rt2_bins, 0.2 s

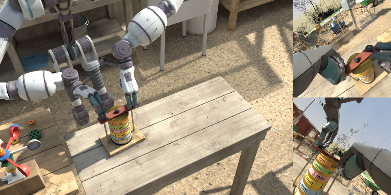R 576 -124 980, 74 4 -67, 67 3 74, 11, tips 22 42 154, 33 74 155, 9 74 154. L 627 13 1016, 0 0 -100, -98 20 0, 22, tips 22 -38 152, 33 -80 153, 8 -81 153. Base. Camera 1568 -449 2088, -61 36 -71, 55 83 -5

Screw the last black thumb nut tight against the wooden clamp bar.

0 128 128 128 128 128 128 232 128 128 128 128 128 128 128 128 128 128 128 128 128 128 128 241 128 128 128 128 129 128 128 129 128 128 128 128
